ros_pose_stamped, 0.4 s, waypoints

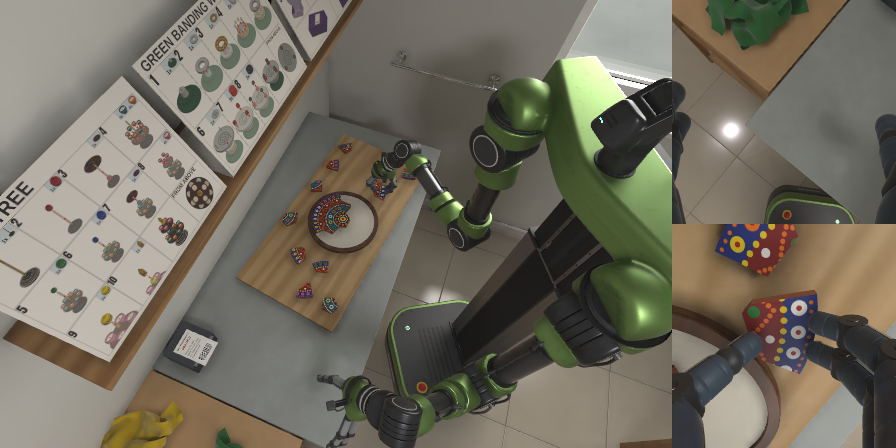R 262 -518 75, -1 0 -100, -99 12 1, 31, tips 0 -24 146, 12 25 147, -12 22 147. L 575 259 316, 57 4 -82, 7 -100 0, 126, tips 0 75 145, 12 -74 147, -12 -74 147. Base. Camera 579 374 1357, -8 -51 -86, -99 15 0
right_pose: {position: {x: 0.2620, y: -0.5177, z: 0.0750}, orientation: {x: 0.663, y: -0.749, z: -0.001, w: 0.004}}
right_gripper: {position: 0.0308}
right_thumb: {thumb_x: 0.0000, thumb_y: -0.0241, thumb_z: 0.1455}
right_index: {index_x: 0.0115, index_y: 0.0253, index_z: 0.1468}
right_middle: {middle_x: -0.0115, middle_y: 0.0224, middle_z: 0.1472}
left_pose: {position: {x: 0.5753, y: 0.2593, z: 0.3155}, orientation: {x: -0.954, y: -0.035, z: -0.299, w: 0.011}}
left_gripper: {position: 0.1261}
left_thumb: {thumb_x: 0.0000, thumb_y: 0.0752, thumb_z: 0.1454}
left_index: {index_x: 0.0115, index_y: -0.0741, index_z: 0.1465}
left_middle: {middle_x: -0.0115, middle_y: -0.0741, middle_z: 0.1465}
base: {forward: 0.0000, left: 0.0000, turn_left: 0.000}

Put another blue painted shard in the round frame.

right_pose: {position: {x: 0.3064, y: -0.5036, z: 0.0757}, orientation: {x: 0.835, y: -0.551, z: -0.002, w: 0.004}}
right_gripper: {position: 0.0161}
right_thumb: {thumb_x: 0.0000, thumb_y: -0.0150, thumb_z: 0.1431}
right_index: {index_x: 0.0115, index_y: 0.0173, index_z: 0.1448}
right_middle: {middle_x: -0.0115, middle_y: 0.0144, middle_z: 0.1448}
left_pose: {position: {x: 0.5754, y: 0.2593, z: 0.3155}, orientation: {x: -0.954, y: -0.035, z: -0.298, w: 0.011}}
base: {forward: 0.0000, left: -0.0001, turn_left: 0.000}
